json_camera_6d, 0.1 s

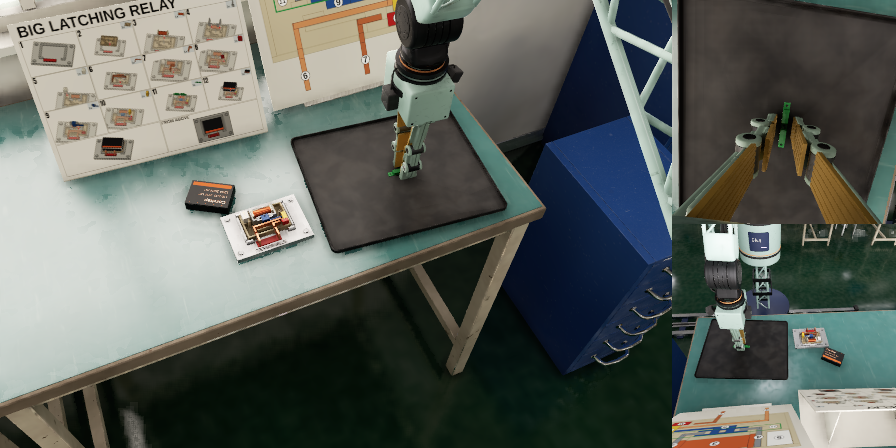R 139 -122 1266, -2 59 81, 31 77 -56, 23. Camera 975, 2 -59 -81
{"arm": {"position": [0.139, -0.122, 1.266], "rotation": [0.951, -0.238, 0.199, 0.309, 0.770, -0.559], "gripper": 0.023}}

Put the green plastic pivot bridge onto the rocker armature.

{"arm": {"position": [0.138, -0.122, 1.266], "rotation": [0.951, -0.238, 0.199, 0.309, 0.771, -0.557], "gripper": 0.007}}
